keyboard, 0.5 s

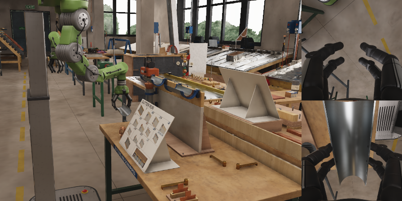R -183 476 1867, 1 100 2, -94 1 -34, 68, tips 18 -43 147, 18 41 147, -18 41 147, -18 -42 147. L -725 295 2249, 0 100 0, -97 0 23, 33, tips 19 24 146, 18 -25 147, -18 -24 147, -18 24 147. Base. Camera 647, 0 22 97, 100 -2 0

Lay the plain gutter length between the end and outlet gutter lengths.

R> d44 r105 s17 i1 e4 x15 thumb 0 -2 0 index 0 2 0 middle 0 2 0 ring 0 -1 0
